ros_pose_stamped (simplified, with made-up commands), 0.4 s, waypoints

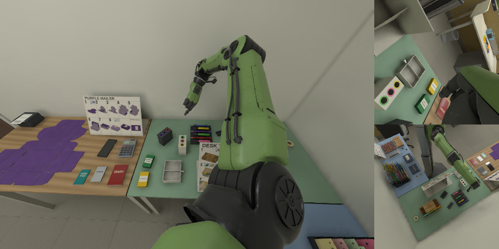R 482 -493 332, 52 16 -84, -55 81 -19, 71, tips 15 -13 123, 15 103 125, 6 44 74, -10 40 66. Base. Head -49 46. Camera 104 -61 772, 46 -52 -72, -75 -66 0
pose: {position: {x: 0.4825, y: -0.4930, z: 0.3323}, orientation: {x: -0.306, y: 0.909, z: -0.007, w: 0.283}}
gripper: {position: 0.0710}
thumb: {thumb_x: 0.0152, thumb_y: -0.0126, thumb_z: 0.1227}
index: {index_x: 0.0154, index_y: 0.1027, index_z: 0.1247}
middle: {middle_x: 0.0060, middle_y: 0.0439, middle_z: 0.0742}
ring: {ring_x: -0.0104, ring_y: 0.0401, ring_z: 0.0665}
base: {forward: 0.0000, left: 0.0000, turn_left: 0.000}
head: {pan: -0.851, tilt: 0.800}

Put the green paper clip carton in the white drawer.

pose: {position: {x: 0.4820, y: -0.4930, z: 0.3327}, orientation: {x: -0.306, y: 0.909, z: -0.008, w: 0.284}}
thumb: {thumb_x: 0.0150, thumb_y: -0.0117, thumb_z: 0.1228}
index: {index_x: 0.0154, index_y: 0.1059, index_z: 0.1234}
middle: {middle_x: 0.0059, middle_y: 0.0439, middle_z: 0.0745}
ring: {ring_x: -0.0104, ring_y: 0.0397, ring_z: 0.0672}
base: {forward: 0.0000, left: 0.0000, turn_left: 0.175}
